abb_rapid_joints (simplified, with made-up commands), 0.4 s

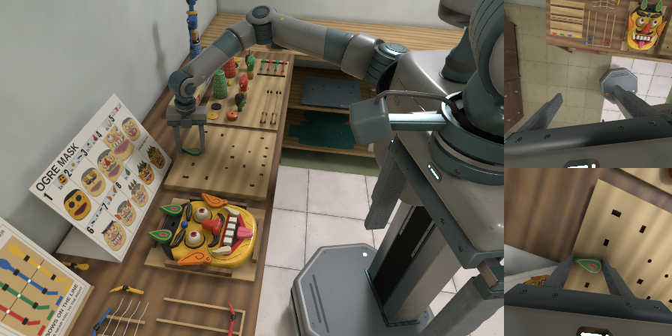R joints 96 45 -115 85 -84 70 -49, 666 -347 15, 0 0 -100, -100 4 0, 69. L joints 6 130 20 107 137 -99 27, 376 435 469, 0 0 -100, 0 -100 0, 128. Torso joints 672. Base. Camera 564 604 795, -9 -73 -68, -99 11 2
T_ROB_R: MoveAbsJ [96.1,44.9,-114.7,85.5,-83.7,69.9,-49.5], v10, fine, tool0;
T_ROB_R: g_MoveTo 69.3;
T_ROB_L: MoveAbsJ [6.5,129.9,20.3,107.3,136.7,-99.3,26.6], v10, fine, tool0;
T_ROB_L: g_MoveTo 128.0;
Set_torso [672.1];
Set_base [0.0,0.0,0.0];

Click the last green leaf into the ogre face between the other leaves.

T_ROB_R: MoveAbsJ [97.5,44.8,-114.2,85.9,-83.0,71.5,-49.2], v20, fine, tool0;
T_ROB_R: g_MoveTo 59.2;
Set_base [-0.1,-0.1,0.0];
